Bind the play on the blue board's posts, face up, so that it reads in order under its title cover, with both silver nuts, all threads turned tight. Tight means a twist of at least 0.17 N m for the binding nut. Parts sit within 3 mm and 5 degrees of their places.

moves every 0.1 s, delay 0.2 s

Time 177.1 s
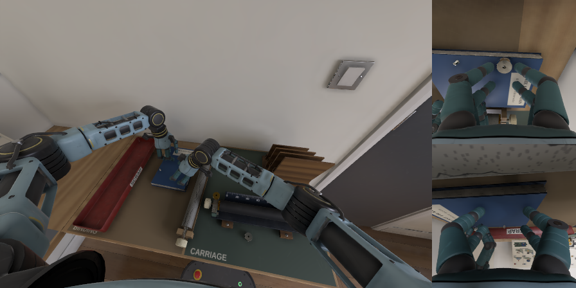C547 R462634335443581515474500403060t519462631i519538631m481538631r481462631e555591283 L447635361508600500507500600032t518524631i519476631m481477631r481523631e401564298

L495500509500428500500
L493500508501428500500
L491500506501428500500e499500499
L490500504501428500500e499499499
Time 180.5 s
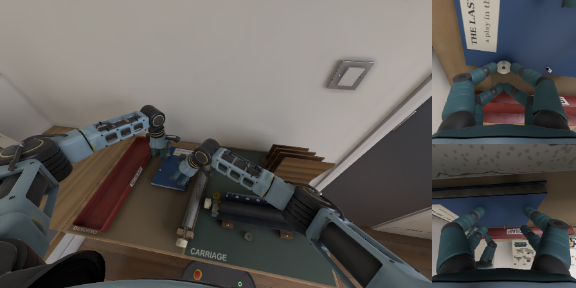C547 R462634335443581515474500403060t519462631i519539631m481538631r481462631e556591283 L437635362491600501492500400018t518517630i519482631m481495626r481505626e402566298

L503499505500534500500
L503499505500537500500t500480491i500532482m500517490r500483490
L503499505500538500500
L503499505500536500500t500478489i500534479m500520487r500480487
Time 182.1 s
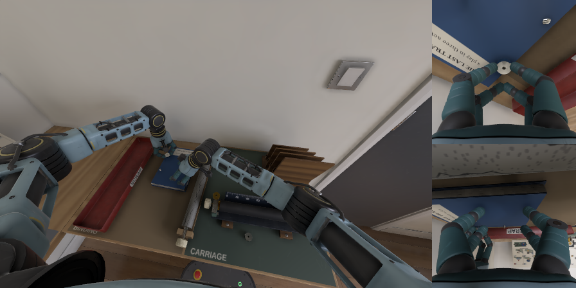C547 R462634335443581515474499403060t519462631i519538632m481538631r481462631e555591283 L440636365496600508410500457017t520517630i519483630m481495626r481505626e402565298

Lt498478490i501534479
Li501534479
Rt501500500i500501500 L501500500499503500500i502534479
L502500501499514500500i502534479
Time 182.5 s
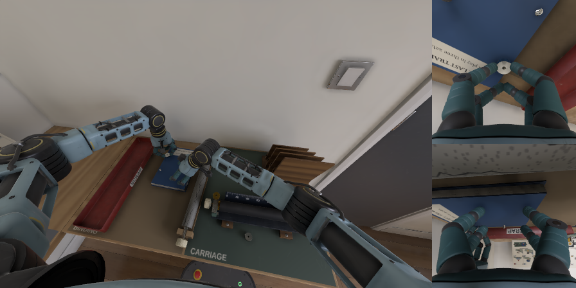C547 R462634335443581515474500403060t519462631i519538632m481538631r481462631e555591283 L440636366497600509405500468017t520516630i519483630m481495626r481505626e401565298

L504500501499527500500i502534479
L506499501500537500500i502534479
L506499500500538500500i502535479
L504499502501527500500i502534479
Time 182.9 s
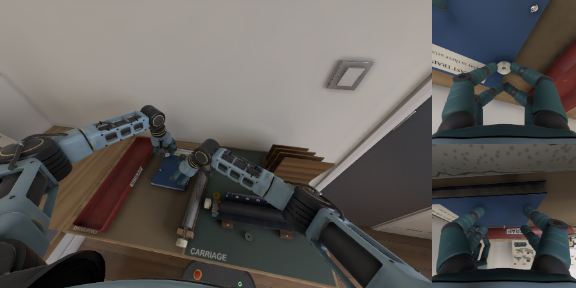C547 R462634335443581515474500403060t519462631i519538631m481538631r481462631e555591283 L441636366498600508402500481018t519517630i519483630m481495626r481505626e402565298

Ri500502501 L502500503500514500500t499479490i502534479
Li502534479
Rt501501500 Li502534479
Rt501502500 Li502533480
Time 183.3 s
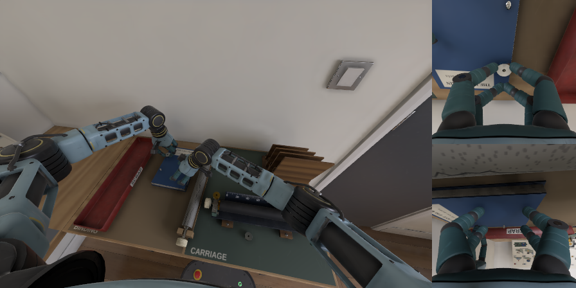C547 R462634336443581516474500403060t519461631i519537631m481538631r481462631e555591283 L443636365501600508401500516016t520516630i519483630m481495626r481505626e401566299

Ri500503501 L501499505t499485494i502526487m500515491r500485491
Lt500495498i501509496m500505497r500495497
Rt501503501 Lt500501500i500499500m500499500r500501500
Ri500503501 L501499505501500500500t500503500i500497500m500497500r500503500
Lt499504500i500496500m500496500r500504500
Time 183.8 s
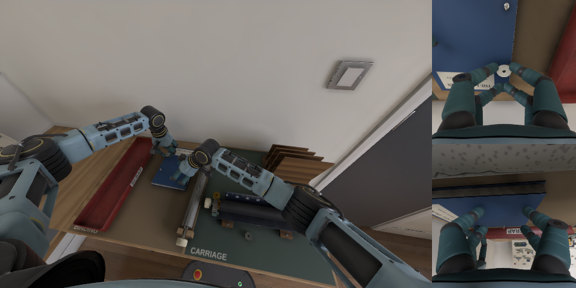C547 R462634336443581515474500403060t519461631i519537631m481538631r481462631e555591283 L443636365501600508401500517016t520516630i519483630m481494626r481505626e402566299

hold
hold
L500500499i500501500
Li500501500r500501500
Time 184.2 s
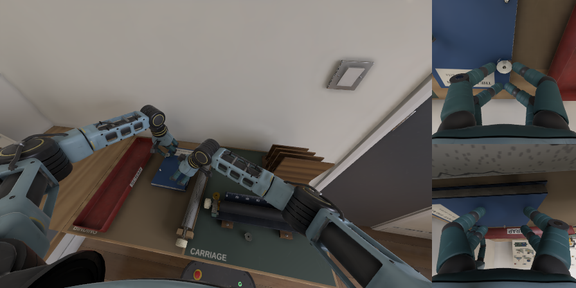C547 R462634335443581516474500403060t519463631i519539631m481538631r481462631e555591283 L443635366501600509402500517025t520520630i519479630m481490626r481509626e402565298

Ri500501501 Lt500501501i500500501m500492503r500508503
Lt500502501i500498501m500490504r500511504
Rt500501500 Lt499502501m500490504r500511504
Ri500501501 L500500500500499500500i500498500m500493502r500508502
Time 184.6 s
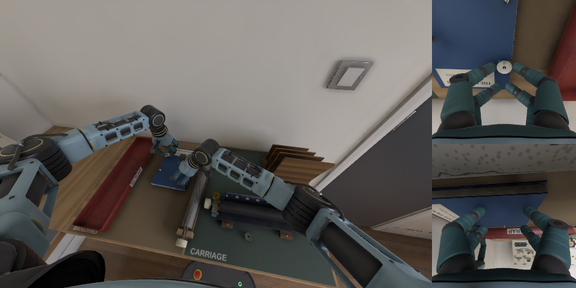C547 R462634335443581516474500404060t519463631i519539631m481538631r481462631e555591283 L443635366501600509401500517025t519521630i519479630m481489627r481511627e402565298

L498500500500491500500m500495501r500505501e500497501
Rt501501500i500500501 L497500500500480500500t500501500i500499500
L495500500500464500500
Rt501500501 L493500499500454500500
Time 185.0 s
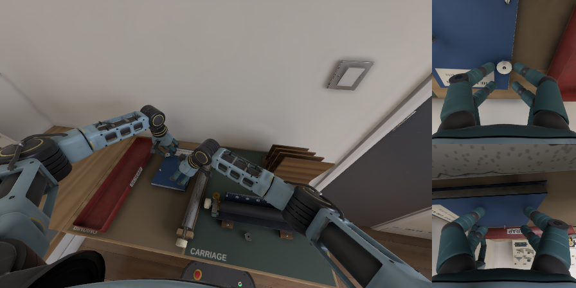C547 R462634335443581515474500404060t518462631i519539631m481538631r481462631e555591283 L443635366501600509401500514029t519523631i519477631m481479630r481522630e401565298

L494500499500455500500
L495500498500464500500
L497501499500478500500
Rt501501500
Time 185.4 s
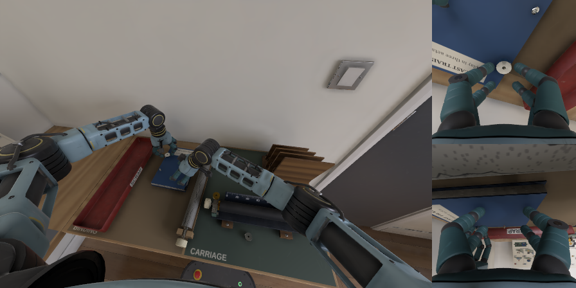C547 R462634335443581515474500404060t518462631i519538631m481538631r481462631e555591283 L440635366497600508405500468030t519523631i519477631m481477631r481523631e401565298

hold
L500500500
hold
Lt500495500i500505500m500505500r500495500
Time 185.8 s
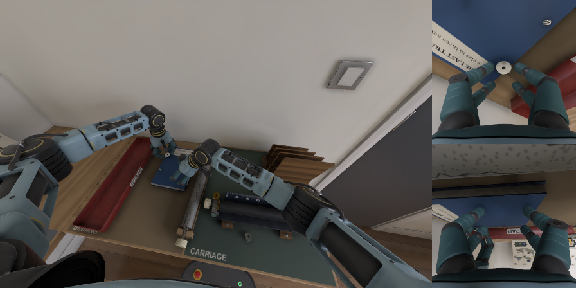C547 R462634335443581515474500404060t518462631i519538631m481538631r481462631e555591283 L440635365495600508414500450030t519523631i519477631m481477631r481523631e402566298

Lt500489500i500511500m500511500r500489500
Lt500489500i500511500m500511500
Lt500499499i500504499m500503499r500497499
Lt500491495i500518492m500513494r500487494
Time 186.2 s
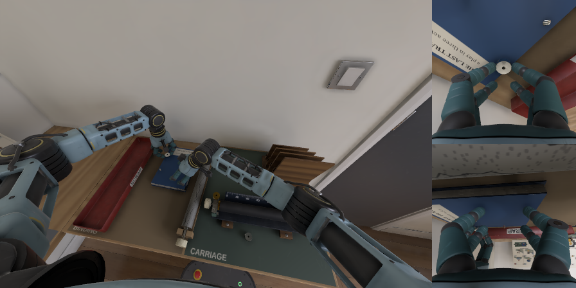C547 R462634335443581515474500404060t518462631i519538631m481538631r481462631e555591283 L440635365495600508413500450021t519518631i519481631m481483631r481517631e402566298

Lt500482490i500531483m500524486r500476486
Lt500478488i500535479m500528482r500472482
Ri500500501 Lt500478489m500520487r500480487
Rt501501501 Lt500476489i500536479m500522486r500478487
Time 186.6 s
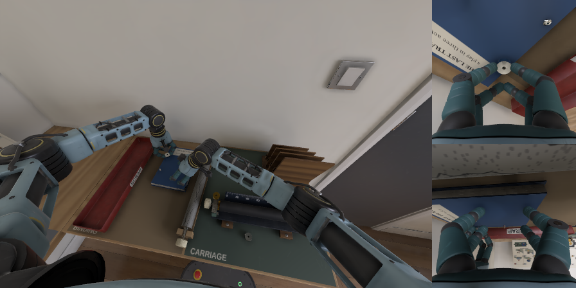C547 R462634335443581515474500404060t518462631i519538631m481538631r481462631e555591282 L440635365495600508413500450018t519517630i519483631m481495626r481506626e402566298

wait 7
L501499500500502500500
Rt502501500i500499500 L502499501500513500500
L504500502500526500500e501496502
L506500502500536500500
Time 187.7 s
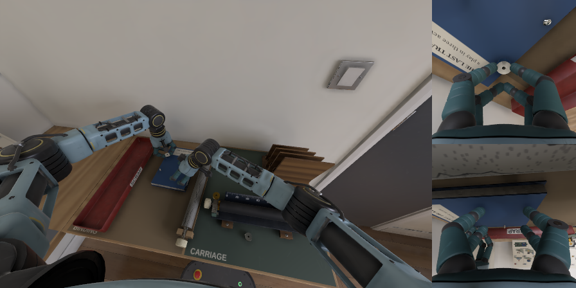C547 R462634335443581516474500404060t518462631i519538631m481538631r481462631e555591283 L440635365495600508413500451018t519517630i519483631m481495626r481505626e401566298

Ri500499501 L506500501499537500500
L505500501499527500500
hold
Rt501502501
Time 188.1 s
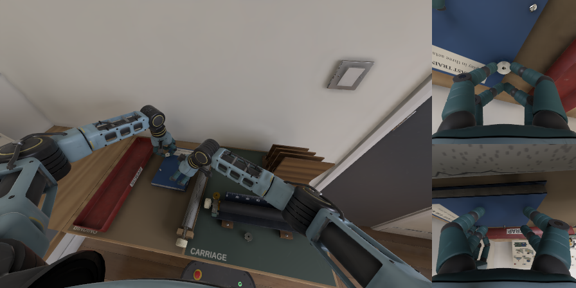C547 R462634335443581516474501403060t519462631i519538631m481538631r481462631e555591283 L441635366499600509401500484018t520516630i519483631m481495626r481505626e402565298

hold
L500499502t498478490i500536478r500479486
Ri500500501 L500499502501500500500
Rt501503500
hold
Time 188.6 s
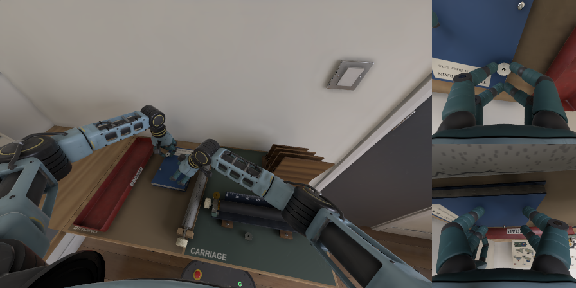C547 R462634336443581516474501403060t519461631i519538631m481538631r481462631e555591283 L442636366500600508400500496017t520516630i519483631m481495626r481505626e402565299

Lt499483493i500529485m500517490r500483490
Rt500503500i500500501 Lt500494498i500510496m500506497r500494497
Lt500501500i500499500m500499500r500501500
Lt500503500i500497500m500497500r500503500
Lt500505500i500495500m500495500r500505500
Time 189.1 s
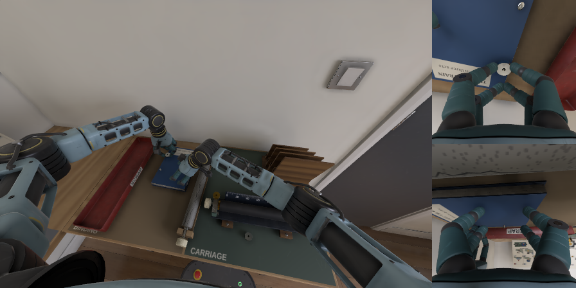C547 R462634336443581516474500403060t519462631i519538631m481538631r481462631e555591283 L442635366500600509400500496018t519517630i519483631m481494627r481505627e401565299

Rt501503501 Lt499512501i500489500m500484503r500517503
Lt499514501m500482504r500518504
Lt499507500i500494500m500484503r500516503
Lt500501500m500490502r500510502
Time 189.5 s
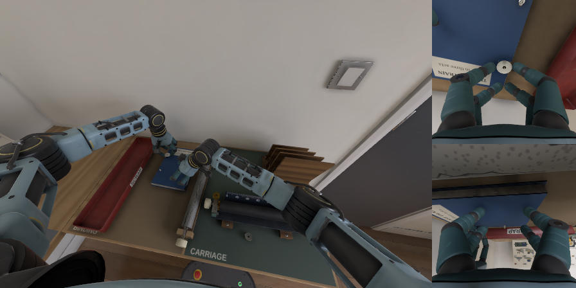C547 R462634335443581515474500404060t518462631i519539631m481538631r481462631e555591283 L442635366500600509400500497030t520523630i519477631m481488627r481511627e401565298

Lt500498500r500506501
Rt501502500
Lm500498500
Ri500498501
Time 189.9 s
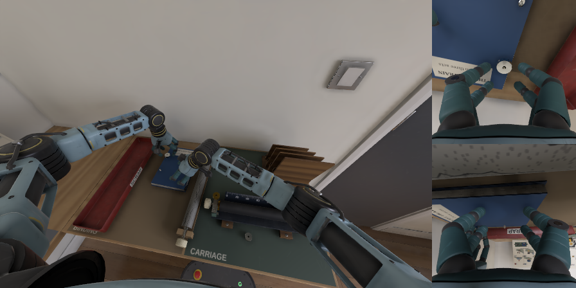C547 R462634335443581516473500404060t518462631i519539631m481538631r481462631e555591283 L442635366500600509400500496043t519530631i519471631m481473631r481527631e401565298

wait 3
R501510499 L500499500
R501502499 L500490500
R502491499 L501480500
R506475496501501499500i500498501 L502470497499503500500
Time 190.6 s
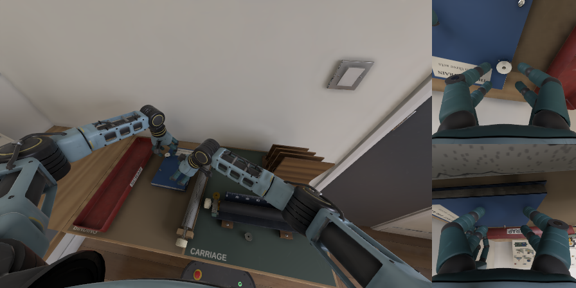C547 R462634335443581515474500404060t518462631i519538631m481538631r481462631e555591283 L442635366500600509400500496042t519529631i519471631m481471631r481528631e401565298

R513457492503502498500t501501500i500499500 L504465490498507500500
R528450485505503495500t500499500i500501499 L508465473496513499500
R541449481505504493500t499498500 L514469457493518498500
R552454481 L520476442490523497500
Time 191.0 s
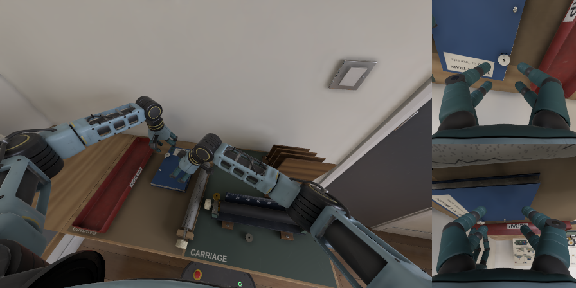C548 R465625333445582518472502404057t520464631i519537632m481538631r481462631e559590282 L443625363500600508400500501042t519529631i519471631m481471631r481528631e400561296

R558459484500501498500 L524481435489525496500
R560466488497497503500 L528485431488527494500e487493488
R557472492495495506500 L531488430489529493500
R546479494495495506500 L534490431490531491500
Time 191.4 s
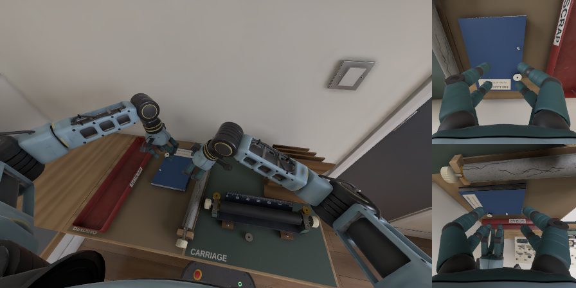C547 R482609328449583522469507405060t518462631i519538631m481538631r481462631e574587283 L449617344505600497404505527042t519529631i519471631m481471631r481528631e394559292

R533484496497497504500 L537491432492533490500
R518490497 L540493434494535490500
L544494435497538489500
L548495438499541489500
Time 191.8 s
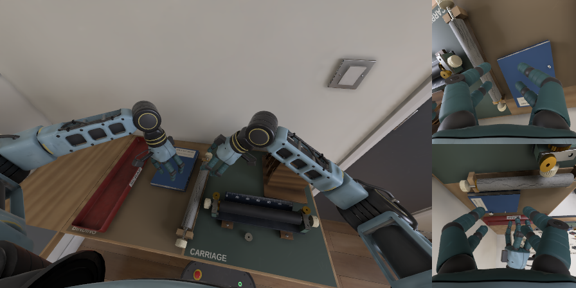C547 R497601326443581516474501404060t518462631i519538631m481538631r481462631e587585279 L461612321511598485422518560042t519529631i519471631m481471631r481529631e390557288

R501500499 L551496440501544488500
L555498444504547489500
L559499447506549489500e548510536
L562501452508552490500e562509539
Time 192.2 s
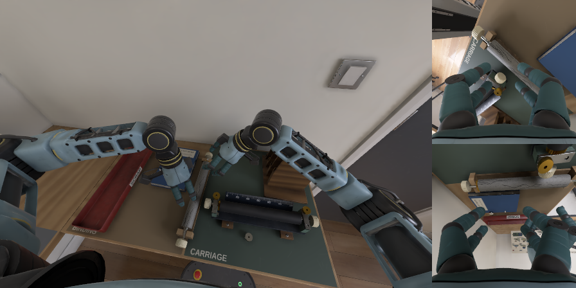C547 R498600326443581516474500404060t518462631i519538631m481538631r481462631e589585279 L478610300513597479462525589042t519529631i519471631m481471631r481529631e395559293

L564503457509553491500e573508537
L564507463510554492500e580507531
L564509468511554493500
L563513473511555495500
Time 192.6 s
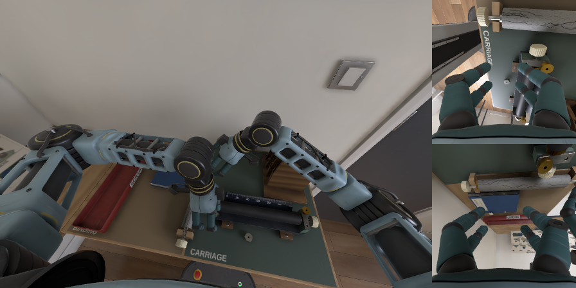C547 R498601326443581516474500404060t518462631i519538631m481538631r481462631e588585278 L499612284511598481524516596042t519529631i519471631m481471631r481529631e414563306

L561516477511554496500
L554521483509550498500
L543525488507544498500
L528529493505532499500
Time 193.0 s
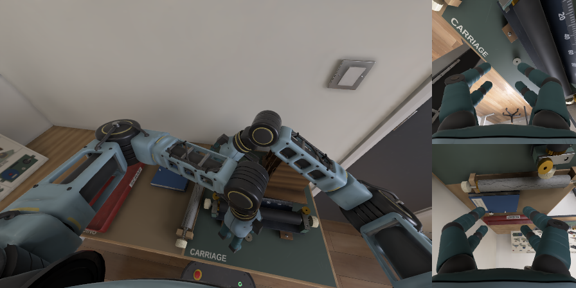C547 R498601326443581516474500404060t518462631i519538631m481538631r481462631e588585278 L520616276504599488578504562042t519529631i519471631m481471631r481529631e444564312

L514531496503520498500
L505530498
L500527499
L500518500500501499500
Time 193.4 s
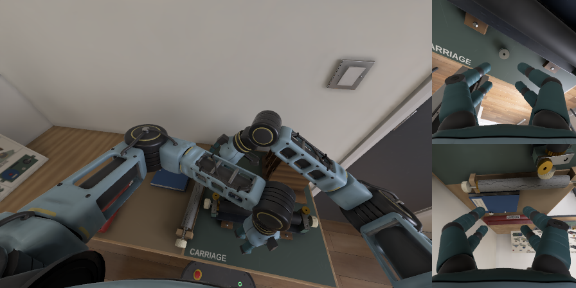C547 R498601326443581516474500404060t518462631i519538631m481538631r481462631e588585279 L529626274501600492595501530042t519529631i519471631m481471631r481529631e459566310

hold
L500503499500500500500
hold
L499500499
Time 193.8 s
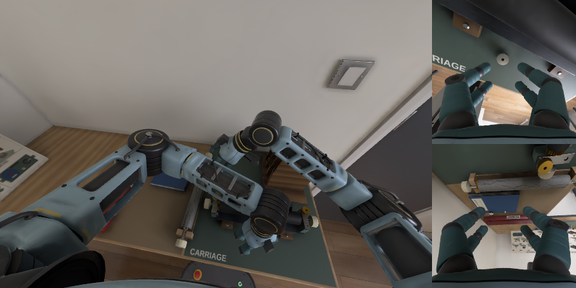C547 R498601326443581516474500404060t518462631i519538631m481538631r481462631e588585278 L529632274502600492596500528042t519529631i519471631m481471631r481529631e459569309

hold
hold
L499499499
R498500499
L498499499
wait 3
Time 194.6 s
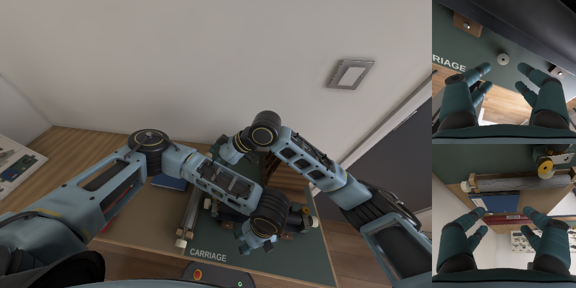C547 R498601326443581516474500404060t518462631i519538631m481538631r481462631e588585279 L529632274502600492596501529042t519529631i519471631m481471631r481529631e459569309

L500505498
L500511498
L499516498
L499517499
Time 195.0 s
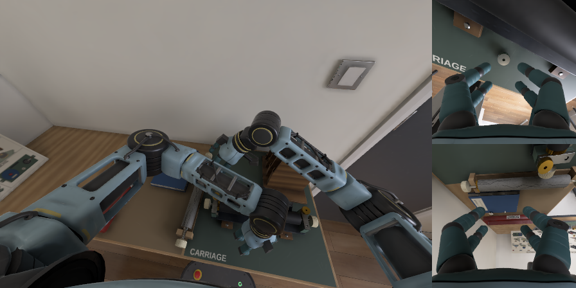C547 R498601326443581516474500404060t518462631i519538631m481538631r481462631e588585279 L529633274502600492596501529042t519529631i519471631m481471631r481529631e459569309

L499515499
L499512499
L499508499
hold
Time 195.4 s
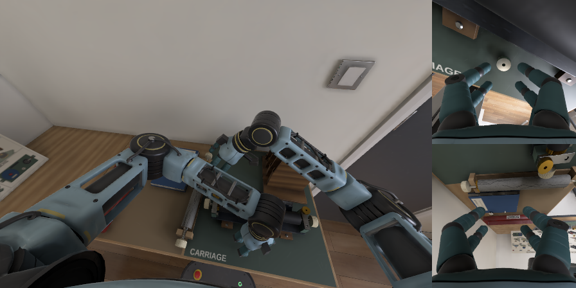C547 R498601326443581516474500404060t518462631i519538631m481538631r481462631e588585279 L529639273502600492596501529042t519529631i519471631m481471631r481529631e459572308

hold
hold
Lt500494500i500506500m500506500r500494500
Lt500488500i500512500m500512500r500488500
Lt500488500i500512500m500512500r500488500
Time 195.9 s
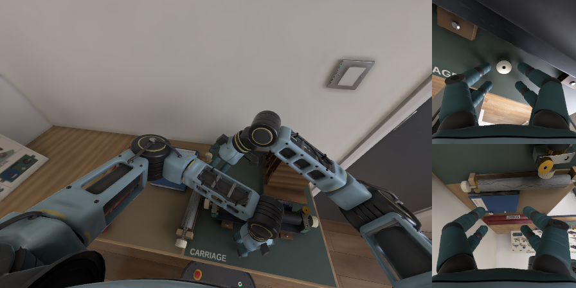C547 R498601326443581516474500404060t518462631i519538631m481538631r481462631e588585279 L529640273502600492596501529042t519529631i519471631m481471631r481528631e459573308

Lt500498499i500503499m500503499r500497499
Lt500493497i500511496m500511496r500488496
Lt500487495i500520492m500519492r500481492
Lt500483494i500526489m500524490r500476489
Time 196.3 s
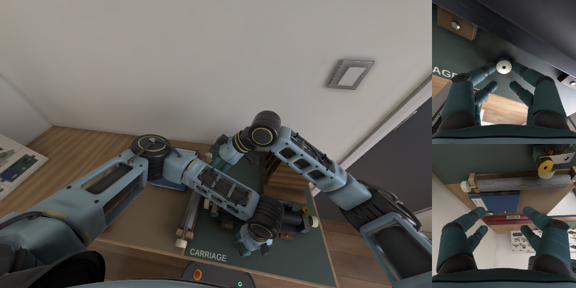C547 R498601326443581516474500404060t518462631i519538631m481538631r481462631e588585279 L529640273502600492596501529024t519520631i519480631m481481631r481519631e459573308

Lm500517492
Lt500484494i500525489m500512495r500488494
Lt500487496i500521492m500508497r500492497
Lt500492498i500513495m500501500r500499500
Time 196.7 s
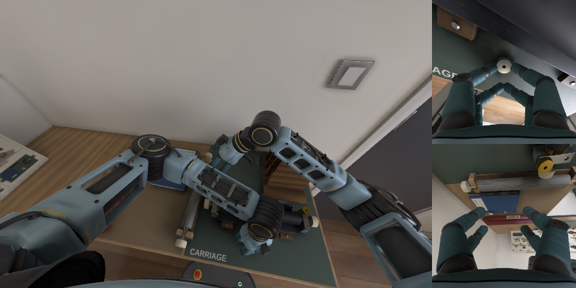C547 R498601326443581516474500404060t518462631i519538631m481538631r481462631e588585279 L529640273502600492596501529018t519517630i519483630m481494626r481505626e459573308

Lt500494499i500511497m500498501r500501501
Lm500498501r500502501
Lt500494498i500510497m500498501
L499498500i500510497
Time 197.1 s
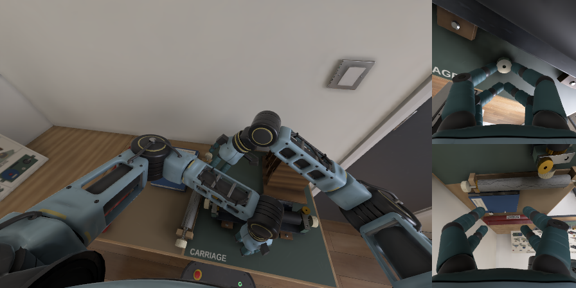C547 R498601326443581516474500404060t518462631i519538631m481538631r481462631e588585279 L529640273502600492596501529019t519518631i519482631m481492627r481507627e459573308

L499489500t500495499i500509497m500498501r500502501
L500479499
L500470499500499500500
L499466499500496500500i500508497
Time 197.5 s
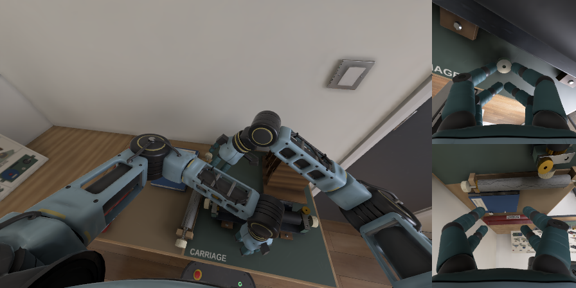C547 R498601326443581516474500404060t518462631i519538631m481538631r481462631e588585279 L529638273502600492596500529020t519518631i519482631m481491628r481508628e459572308

L494467499499485501500t500494498i500510497r500499500
L488470499498472502500t500493497i500511496m500501499r500498499
L478473501497457503500t500492497i500512496m500503499r500497499
L469475503495447504500i500513495m500504498r500497498e465496506
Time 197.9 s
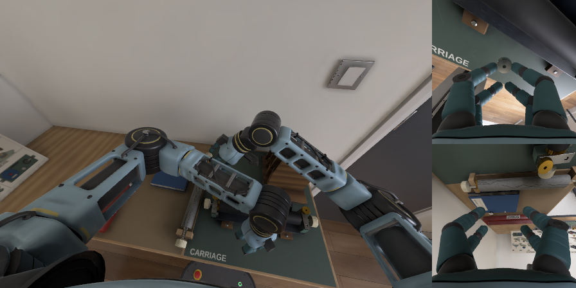C547 R497601326443581516474500404060t518462631i519538631m481538631r481462631e588585279 L528627273502600492592501538020t519518631i519482631m481490628r481509628e458568309

L461478506493441504500t500491497i500516494m500505498r500495498e453497505
L456481509492439505500t500490497i500517494m500505498r500495498
L454485512492438506500t500489497m500506498r500494498
L454487515491438507500m500505498
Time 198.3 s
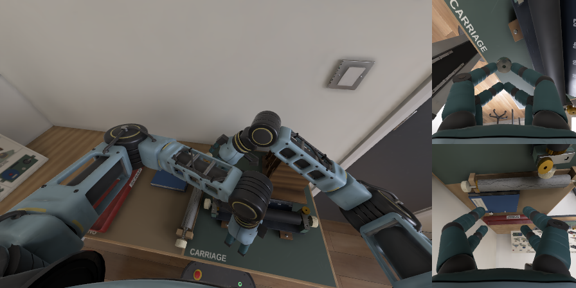C547 R498601326443581516474500404060t518462631i519538631m481538631r481462631e588585279 L517619275505599488552508585019t519518630i519482631m481493627r481506627e447567311

L454490518491438509500r500496498
L454492520491438510500t500491497i500515495m500503499r500497499
L454493522491439511500t500492497i500514495m500501499r500499499
L454494524491439511500t500493498i500512496m500501500r500500499
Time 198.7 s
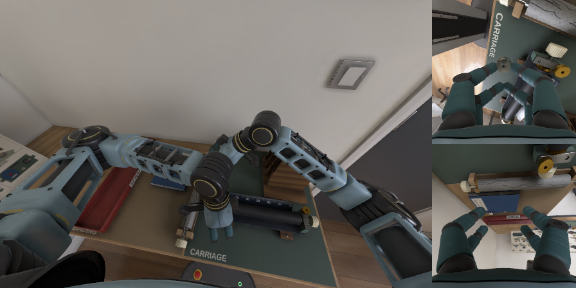C547 R498601326443581516474500404060t518462631i519538631m481538631r481462631e588585279 L502614280509598483479519596019t519517631i519482631m481493627r481506627e426567309

L455496526492439512500i500511496m500499500r500501500
L456498527492439513500t500494498e455487472
L457498529493439514500
L458498530494439515500
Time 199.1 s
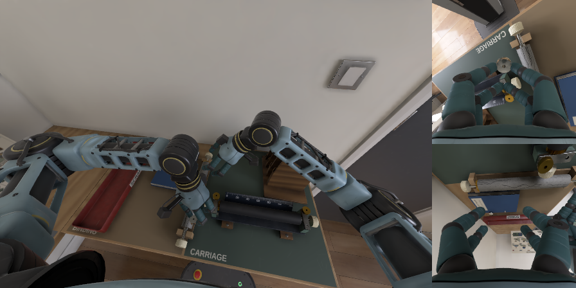C547 R498601326443581516474500404060t518462631i519538631m481538631r481462631e588585279 L486612289511597480418520554019t519517631i519482631m481492628r481507627e406565301

L458499531495439515500t500493498i500512496r500499500
R499500499 L459500532496440515500m500501500
R492504500500501500500 L460501533497440515500
R482509501501502498500 L460502533498440515500
